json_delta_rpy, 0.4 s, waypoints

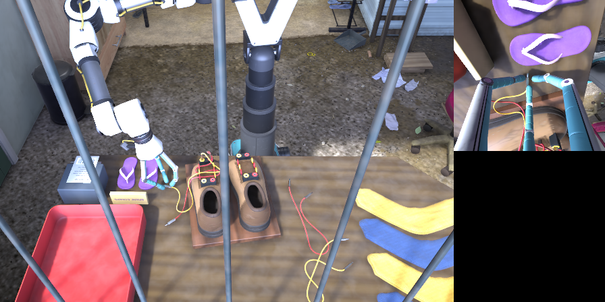R 440 -404 814, 8 21 -97, -62 78 11, 18, tips 0 -17 199, 12 7 199, -14 8 199. Base. Camera 1298 -305 1835, -69 8 -72, 14 99 -2

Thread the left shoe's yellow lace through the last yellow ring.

{"arm": {"position": {"x": 2.6, "y": 3.2, "z": 16.1}, "rotation": {"roll": -3.7, "pitch": 3.2, "yaw": -10.7}, "grip": 0.09, "thumb": {"thumb_x": 0.0, "thumb_y": 2.3, "thumb_z": -0.2}, "index": {"index_x": 0.6, "index_y": 1.0, "index_z": 0.2}, "middle": {"middle_x": 1.6, "middle_y": -0.7, "middle_z": 0.0}}, "base": {"forward": -0.1, "left": 0.5, "turn_left": 0.0}}
